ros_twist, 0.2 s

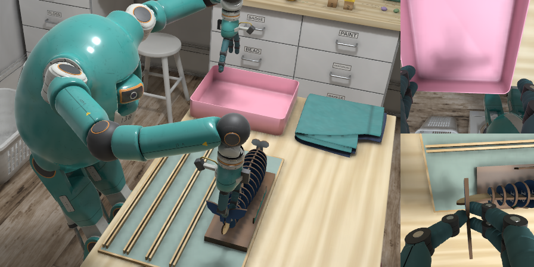R 587 -412 161, -1 4 -100, -1 100 4, 0, tips 0 -7 145, 12 8 147, -12 8 146. L 373 287 189, 1 0 -100, 0 -100 0, 126, tips 0 75 145, 12 -74 147, -12 -74 147. Base. Camera 830 -1384 1062, -25 78 -57, 94 33 4

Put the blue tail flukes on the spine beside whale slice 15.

right_twist: {linear: {x: -0.003, y: -0.001, z: -0.016}, angular: {x: 0.08, y: 0.03, z: 0.01}}
right_gripper: {position: 0.000}
right_thumb: {thumb_x: 0.000, thumb_y: 0.000, thumb_z: 0.000}
right_index: {index_x: 0.000, index_y: 0.000, index_z: 0.000}
right_middle: {middle_x: 0.000, middle_y: 0.000, middle_z: 0.000}
left_twist: {linear: {x: 0.000, y: 0.000, z: 0.000}, angular: {x: 0.00, y: 0.00, z: 0.00}}
left_gripper: {position: 0.126}
left_thumb: {thumb_x: 0.000, thumb_y: 0.000, thumb_z: 0.000}
left_index: {index_x: 0.000, index_y: 0.000, index_z: 0.000}
left_middle: {middle_x: 0.000, middle_y: 0.000, middle_z: 0.000}
cmd_vel: {linear: {x: 0.000, y: 0.000}, angular: {z: 0.00}}
